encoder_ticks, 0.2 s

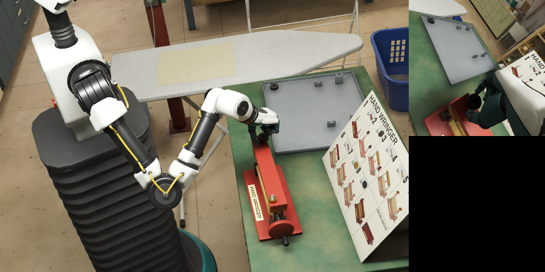R joints 10 37 126 39 -91 11, 443 -310 179, 0 0 -100, 98 22 0, 22, tips 15 22 124, 15 75 125, 7 44 74, -9 41 66, -21 40 59. Torso joints 445. Base. Camera -82 -1406 1291, 22 71 -66, 90 -40 -14
2161,2465,3485,2494,1008,2173,22,15,22,124,15,75,125,7,44,74,-9,41,66,-21,40,59,445,0,0,2048

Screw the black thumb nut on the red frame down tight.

2161,2466,3485,2495,1009,2173,15,-4,29,124,33,68,125,7,44,74,-9,41,65,-21,40,58,445,0,0,2048
